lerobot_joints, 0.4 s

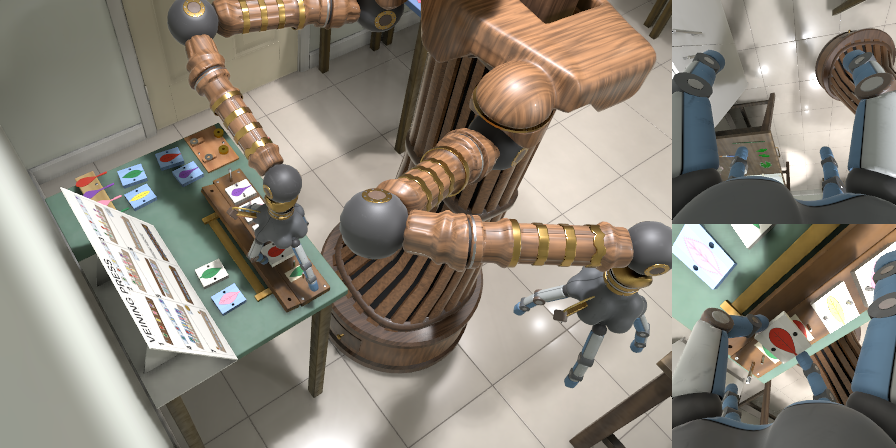R joints 14 98 -109 115 88 -74 -92, 510 67 77, 3 -6 -100, -98 -22 -2, 65, tips 0 -43 178, 137 0 165, 0 42 179, -137 0 164. L joints 14 107 71 132 -115 -92 -17, 148 626 345, 0 0 -100, 68 -74 0, 195, tips 0 110 179, 110 0 179, 0 -110 179, -110 0 179. Torso joints 277. Camera 831 803 1383, -31 -47 -83, -88 48 6
{"right_j1.pos": 13.5, "right_j2.pos": 97.9, "right_j3.pos": -108.6, "right_j4.pos": 114.6, "right_j5.pos": 88.1, "right_j6.pos": -73.5, "right_j7.pos": -92.4, "right_grip.pos": 33, "right_thumb_x.pos": 0.0, "right_thumb_y.pos": -42.8, "right_thumb_z.pos": 178.4, "right_index_x.pos": 136.9, "right_index_y.pos": 0.0, "right_index_z.pos": 164.8, "right_middle_x.pos": -0.2, "right_middle_y.pos": 42.1, "right_middle_z.pos": 178.8, "right_ring_x.pos": -136.9, "right_ring_y.pos": 0.0, "right_ring_z.pos": 164.4, "left_j1.pos": 14.5, "left_j2.pos": 107.4, "left_j3.pos": 71.4, "left_j4.pos": 132.1, "left_j5.pos": -115.1, "left_j6.pos": -91.6, "left_j7.pos": -17.1, "left_grip.pos": 100, "left_thumb_x.pos": 0.0, "left_thumb_y.pos": 109.8, "left_thumb_z.pos": 178.8, "left_index_x.pos": 109.8, "left_index_y.pos": 0.0, "left_index_z.pos": 178.8, "left_middle_x.pos": 0.0, "left_middle_y.pos": -109.9, "left_middle_z.pos": 178.8, "left_ring_x.pos": -109.8, "left_ring_y.pos": 0.0, "left_ring_z.pos": 178.8, "t1.pos": 277.3}

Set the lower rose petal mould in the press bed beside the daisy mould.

{"right_j1.pos": 15.3, "right_j2.pos": 97.2, "right_j3.pos": -109.6, "right_j4.pos": 118.6, "right_j5.pos": 86.6, "right_j6.pos": -73.4, "right_j7.pos": -90.0, "right_grip.pos": 26, "right_thumb_x.pos": 0.0, "right_thumb_y.pos": -40.6, "right_thumb_z.pos": 177.7, "right_index_x.pos": 137.0, "right_index_y.pos": 0.0, "right_index_z.pos": 164.7, "right_middle_x.pos": -0.2, "right_middle_y.pos": 39.7, "right_middle_z.pos": 178.1, "right_ring_x.pos": -137.9, "right_ring_y.pos": 0.0, "right_ring_z.pos": 164.2, "left_j1.pos": 14.5, "left_j2.pos": 107.4, "left_j3.pos": 71.5, "left_j4.pos": 132.1, "left_j5.pos": -115.0, "left_j6.pos": -91.6, "left_j7.pos": -17.1, "left_grip.pos": 100, "left_thumb_x.pos": 0.0, "left_thumb_y.pos": 109.8, "left_thumb_z.pos": 178.8, "left_index_x.pos": 109.9, "left_index_y.pos": 0.0, "left_index_z.pos": 178.8, "left_middle_x.pos": 0.0, "left_middle_y.pos": -109.9, "left_middle_z.pos": 178.8, "left_ring_x.pos": -109.9, "left_ring_y.pos": 0.0, "left_ring_z.pos": 178.8, "t1.pos": 277.5}
